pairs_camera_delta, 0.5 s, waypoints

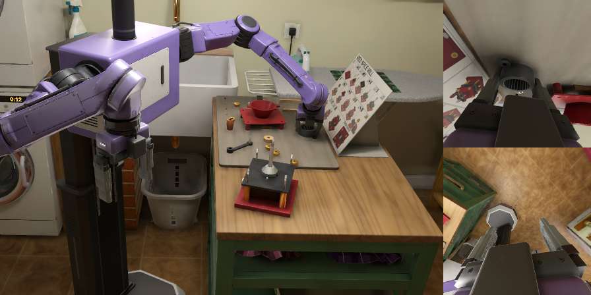R -190 72 984, -4 88 48, -62 35 -70, 94. L 326 -74 1873, 3 53 85, -99 -10 11, 68. Base. Camera 851, 4 -88 -48

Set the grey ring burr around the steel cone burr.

R: position x=+0 y=+0 z=+0 rotation rx=-0.3 ry=-0.1 rz=+0.3 | L: position x=+3 y=-43 z=-23 rotation rx=+0.3 ry=+0.5 rz=+0.5 grip=-10 | base forward=+0 left=+0 turn_left=+0.0
